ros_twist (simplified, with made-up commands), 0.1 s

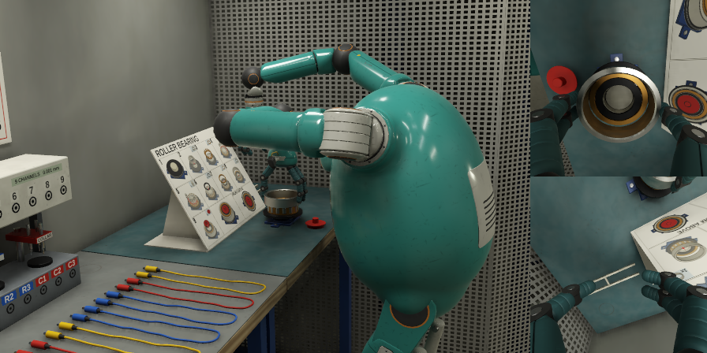R 550 -265 172, 0 -1 -100, 26 97 -1, 60, tips 0 -39 138, 12 38 139, -12 38 139. L 378 -119 79, 1 0 -100, 100 0 1, 103, tips 0 61 146, 12 -58 147, -12 -59 147. Base. Camera -477 1485 577, 48 -84 -24, -87 -49 -3

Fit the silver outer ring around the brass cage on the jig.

right_twist: {linear: {x: 0.000, y: 0.000, z: 0.000}, angular: {x: 0.00, y: 0.00, z: 0.00}}
right_gripper: {position: 0.060}
right_thumb: {thumb_x: 0.000, thumb_y: 0.000, thumb_z: 0.000}
right_index: {index_x: 0.000, index_y: 0.000, index_z: 0.000}
right_middle: {middle_x: 0.000, middle_y: 0.000, middle_z: 0.000}
left_twist: {linear: {x: 0.002, y: 0.000, z: -0.040}, angular: {x: 0.00, y: 0.00, z: 0.00}}
left_gripper: {position: 0.088}
left_thumb: {thumb_x: 0.000, thumb_y: 0.000, thumb_z: 0.000}
left_index: {index_x: 0.000, index_y: 0.000, index_z: 0.000}
left_middle: {middle_x: 0.000, middle_y: 0.000, middle_z: 0.000}
cmd_vel: {linear: {x: 0.000, y: 0.000}, angular: {z: 0.00}}
